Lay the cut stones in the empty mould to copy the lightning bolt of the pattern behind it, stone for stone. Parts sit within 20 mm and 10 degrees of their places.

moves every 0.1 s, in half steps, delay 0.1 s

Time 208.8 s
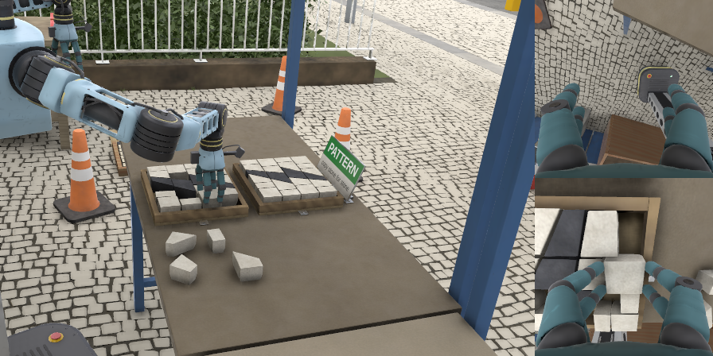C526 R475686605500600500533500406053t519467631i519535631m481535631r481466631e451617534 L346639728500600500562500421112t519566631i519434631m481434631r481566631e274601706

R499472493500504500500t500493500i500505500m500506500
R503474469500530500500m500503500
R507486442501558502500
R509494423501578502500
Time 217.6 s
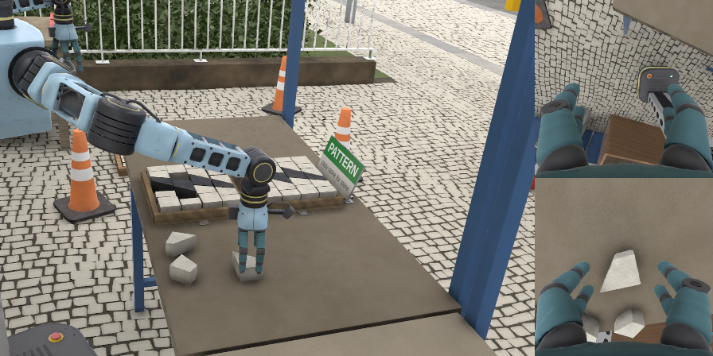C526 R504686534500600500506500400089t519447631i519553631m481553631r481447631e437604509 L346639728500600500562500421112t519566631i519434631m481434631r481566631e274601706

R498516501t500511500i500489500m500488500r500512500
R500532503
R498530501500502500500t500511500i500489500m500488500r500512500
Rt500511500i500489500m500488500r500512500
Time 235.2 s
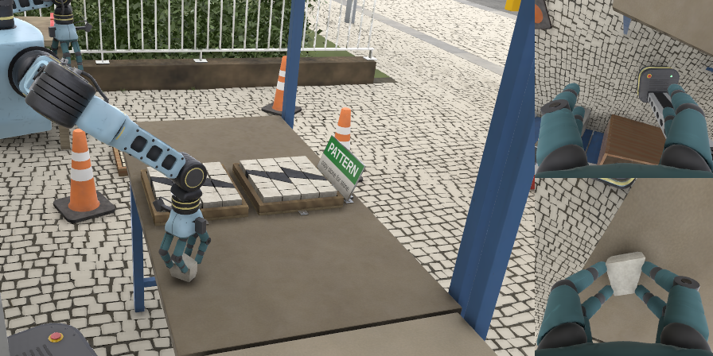C526 R468687528500600500557500582042t519472630i519530631m481523630r481478630e415585497 L346639728500600500562500421112t519566631i519434631m481434631r481566631e274601706

R490428563500468500500
R487446576500440500500
R487472581500420500500e519516505
R486488584500412500500e532528507
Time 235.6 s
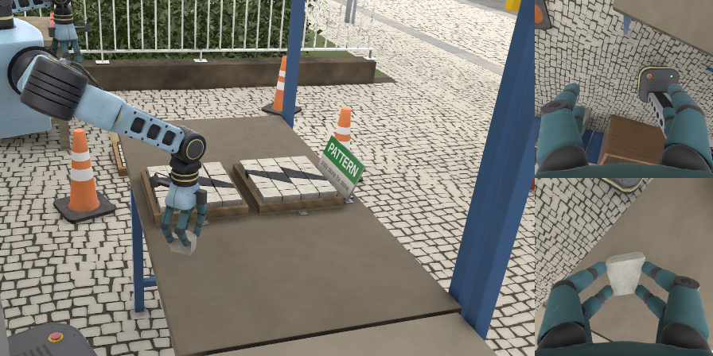C526 R465677540500600500531500595042t519472630i519530631m481523630r481478630e415584497 L346639728500600500562500421112t519566631i519434631m481434631r481566631e274601706

R488496585500408500500
R488498583500408500500
R486498584501410502500
R486498584501410502500
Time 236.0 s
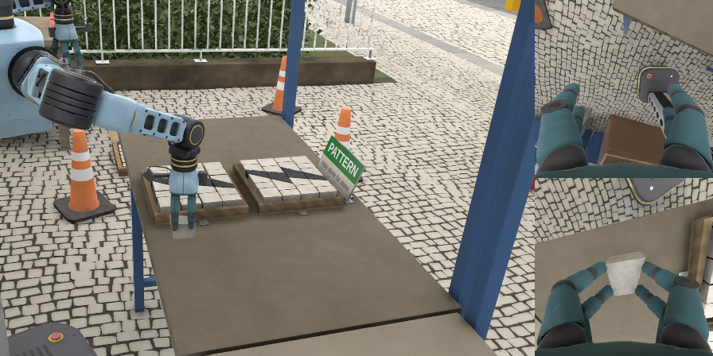C526 R464676553500600499483501599042t519472630i519530631m481523630r481478630e420588498 L346639728500600500562500421112t519566631i519434631m481434631r481566631e274601706

R486498584503410500500
R486498584502410499500
R485498582502410499500
R485498582502410499500
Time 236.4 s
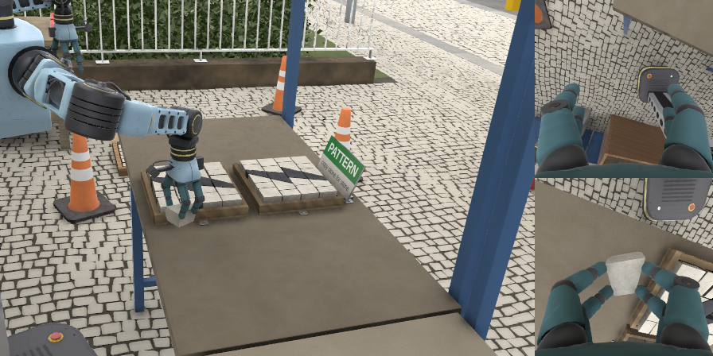C526 R461676568500600500434500575042t519472630i519530631m481523630r481478630e429595503 L346639728500600500562500421112t519566631i519434631m481434631r481566631e274601706

R485498582500410500500
R486498584500410500500
R488498583500408500500
R488498583503408500500
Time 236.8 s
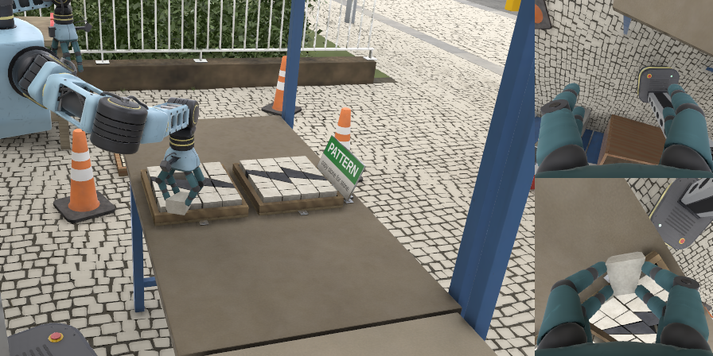C526 R458676585500600499403500522042t519472630i519530631m481523630r481478630e440606512 L346639728500600500562500421112t519566631i519434631m481434631r481566631e274601706

R486498584503410500500
R485498582502410499500
R485498582502410499500e540542573
R487498581500410500500e538534575
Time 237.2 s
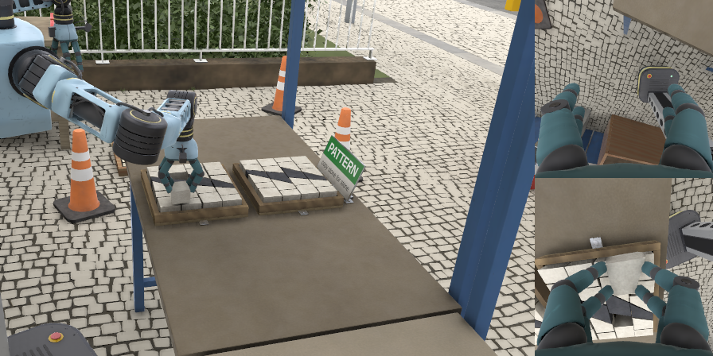C526 R456677598500600500403500474042t519472630i519530631m481523630r481478630e445613521 L346639728500600500562500421112t519566631i519434631m481434631r481566631e274601706

R488496583502408499500
R488496583502408499500
R486498584502408499500
R485498582502410499500
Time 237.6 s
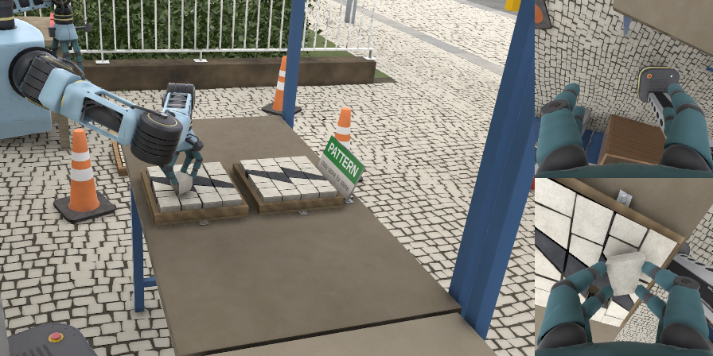C526 R454677612500600500432500427042t519472630i519530631m481523630r481478630e451619534 L346639728500600500562500421112t519566631i519434631m481434631r481566631e274601706

R487498581502410499500
R487498581502410499500
R487500581500410500500
R489500577502414499500
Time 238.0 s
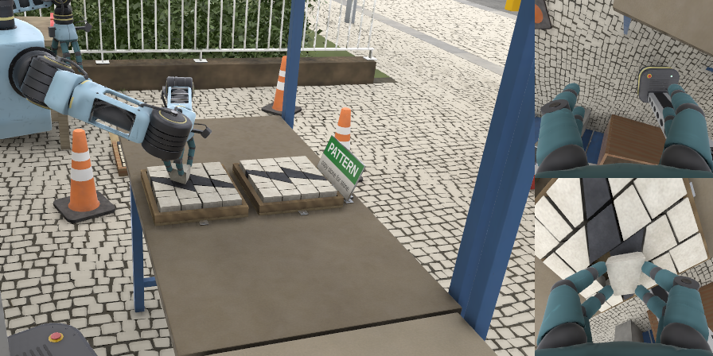C526 R451677627500600500480500402042t519472630i519530631m481523630r481478630e454622549 L346639728500600500562500421112t519566631i519434631m481434631r481566631e274601706

R492500553502440499500
R495498525502468499500
hold
hold
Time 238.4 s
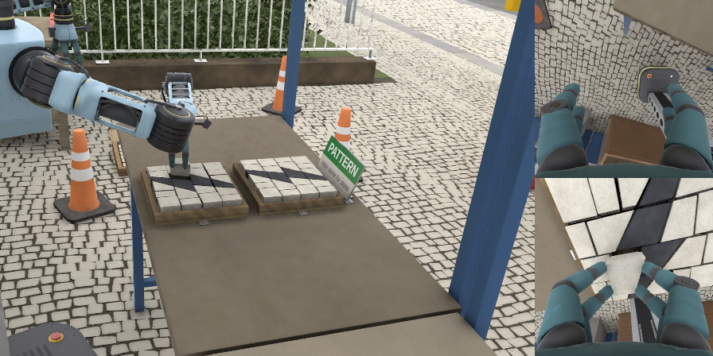C526 R450677636500600500513499401042t519472630i519530631m481523630r481478630e455623559 L346639728500600500562500421112t519566631i519434631m481434631r481566631e274601706

hold
hold
hold
R499510498500498500500
R500522497500496500500
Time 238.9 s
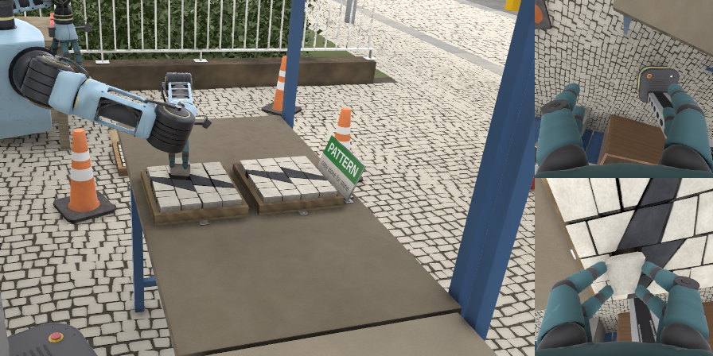C526 R450677636500600500514500401042t519472630i519530631m481523630r481478630e455623559 L346639728500600500562500421112t519566631i519434631m481434631r481566631e274601706

R500536497
R500542497
R500536497
R500522497
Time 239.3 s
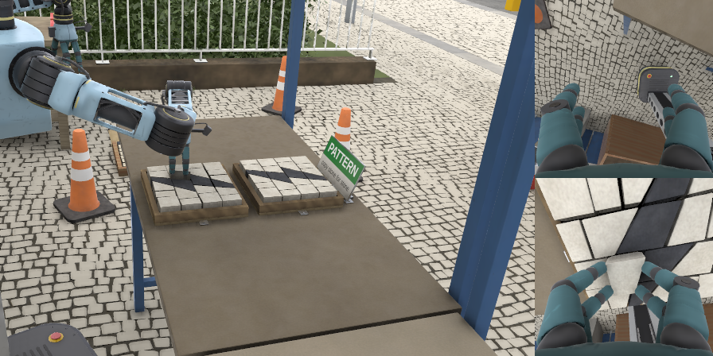C526 R450684636500600500516500401042t519472630i519530631m481523630r481478630e454625560 L346639728500600500562500421112t519566631i519434631m481434631r481566631e274601706

R497510497
hold
R499500498
hold
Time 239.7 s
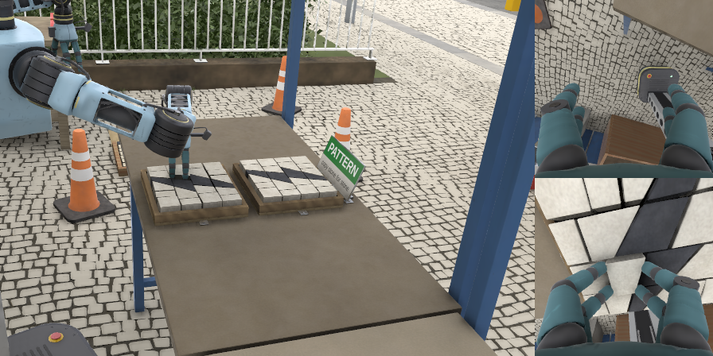C526 R450686636500600500516500401042t519472630i519530631m481523630r481478630e453626560 L346639728500600500562500421112t519566631i519434631m481434631r481566631e274601706

R500498497
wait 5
R500498497500498500500t500507499i500488498m500493499r500507498
Rt500501500i500501500m500501500r500501500
Rt500498500i500502500m500502500r500498500
R499498496500498500500t500496500i500504500m500504500r500496500
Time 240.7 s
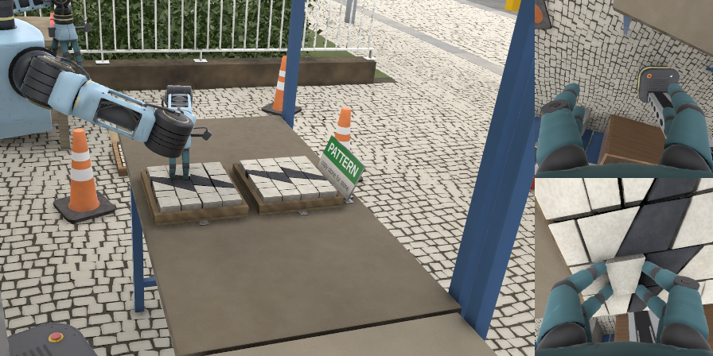C526 R450686636500600500516500401044t519471631i519531631m481524630r481477630e453626560 L346639728500600500562500421112t519566631i519434631m481434631r481566631e274601706

Rt500490500i500508500m500512500r500487501
R499496496t500492500i500506500r500487501
R499484498m500509501
R500464500r500495500
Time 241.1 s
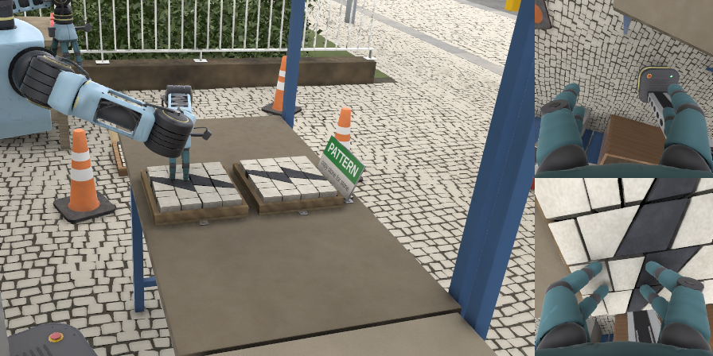C526 R450685636500600500517500401059t519462631i519538631m481535630r481466631e454626559 L346639728500600500562500421112t519566631i519434631m481434631r481566631e274601706

R496430508m500503500r500497500
R494398518
R488380539m500501500
R482378557
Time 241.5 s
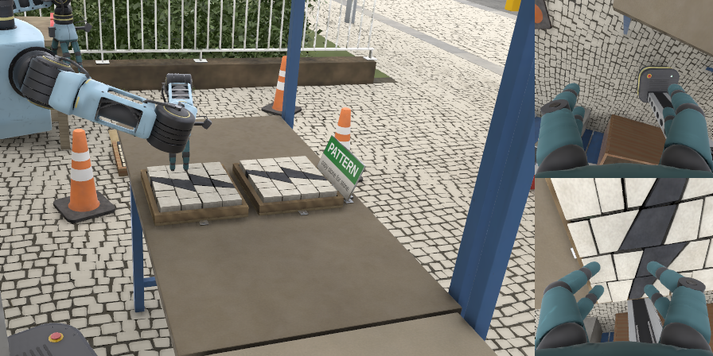C526 R449673638500600500517500401060t519462631i519538631m481538631r481462631e455621563 L346639728500600500562500421112t519566631i519434631m481434631r481566631e274601706

R476388574
R474396584e495440595
R470406592e488426601
R470414592e481416593
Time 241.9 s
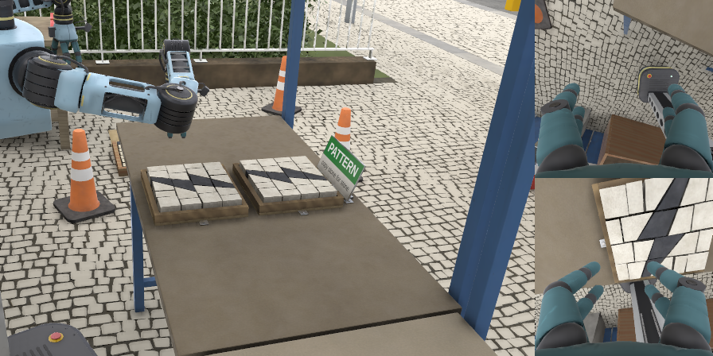C526 R445653651500600499517499401060t519462631i519538631m481538631r481462631e454611579 L346639728500600500562500421112t519566631i519434631m481434631r481566631e274601706

R477440566e481440568
Re488466536
hold
hold
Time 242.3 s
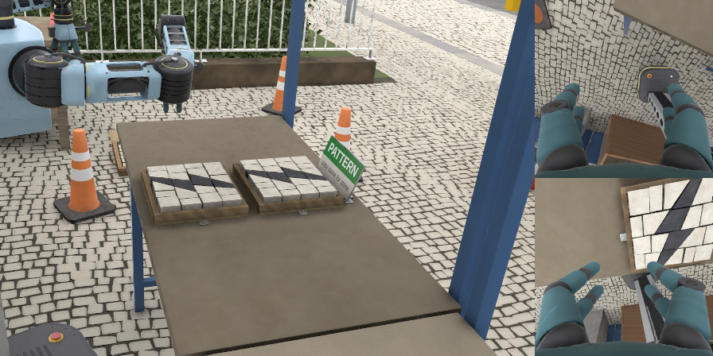C526 R441644662500600499517499401060t519462631i519538631m481538631r481462631e452603587 L345639728500600500562500421112t519566631i519434631m481434631r481566631e274601706

hold
hold
hold
R499500498
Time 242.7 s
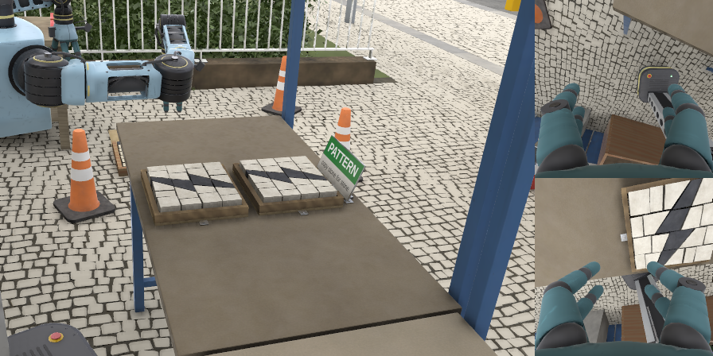C526 R441644662500600499517499401060t519462631i519538631m481538631r481462631e452603587 L346639728500600500562500421112t519566631i519434631m481434631r481566631e274601706

R499500498
hold
hold
hold
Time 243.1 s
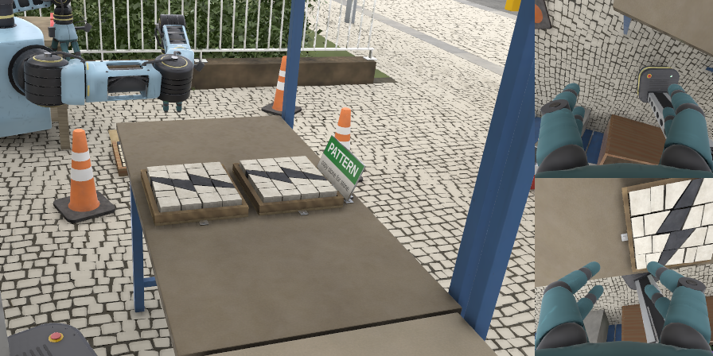C526 R441644662500600500517500401060t519462631i519538631m481538631r481462631e452603588 L346639728500600500562500421112t519566631i519434631m481434631r481566631e274601706

hold
hold
hold
hold
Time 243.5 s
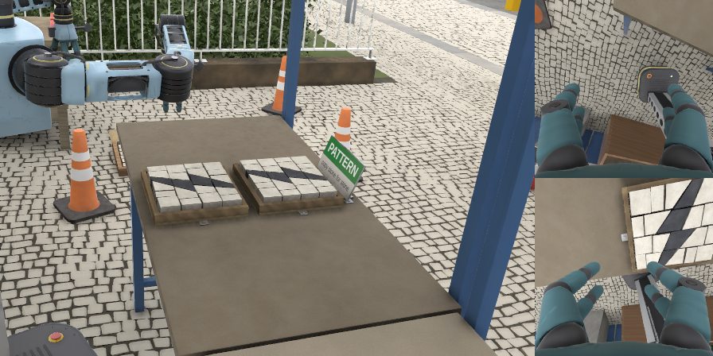C526 R441644662500600500517500401060t519462631i519538631m481538631r481462631e452603588 L346639728500600500562500421112t519566631i519434631m481434631r481566631e274601706

done
